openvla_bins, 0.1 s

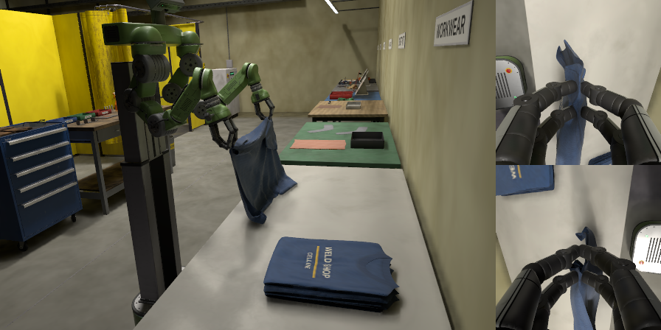R -69 -77 1380, 37 91 17, -89 29 36, 0, tips 18 -3 147, 18 6 148, -18 10 146, -18 -6 147. L 104 -245 1929, 37 91 16, 88 -29 -37, 1, tips 17 8 146, 18 -9 145, -18 -8 147, -18 10 146. Base. Camera 1448, -5 -96 -28

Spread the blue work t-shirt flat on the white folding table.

128 125 126 127 129 126 0 128 128 128 128 128 128 128 128 128 128 128 128 128 125 128 128 128 126 0 128 128 128 128 128 128 128 128 128 128 128 128 128 128 128
